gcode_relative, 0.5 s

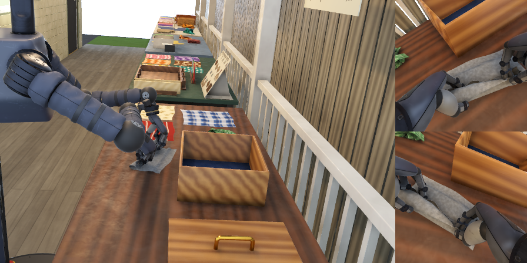R 454 30 25, -18 37 -91, 85 -42 -33, 1, tips 16 35 124, 23 53 126, 6 51 124, -10 41 61, -21 40 55. L 520 149 27, -40 -10 -91, -85 42 33, 19, tips 15 -28 125, 25 -60 126, 7 -65 125, -10 -43 56, -22 -42 51. Base. Camera 151 -1453 686, 32 89 -33, 95 -31 8

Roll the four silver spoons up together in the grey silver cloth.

T1 G91 G1 X3.9 Y-1.3 Z3.8 A7.1 B14.4 C0.8 S0.0
T1 M100 (thumb) -0.1 6.1 -2.3
T1 M100 (index) -0.2 -4.0 -0.9
T1 M100 (middle) -0.7 -3.5 -0.9
T1 M100 (ring) 0.1 1.4 -2.3
T1 M100 (little) -0.8 1.6 -3.1
T2 G91 G1 X3.1 Y-2.3 Z2.6 A7.5 B14.4 C0.8 S2.5
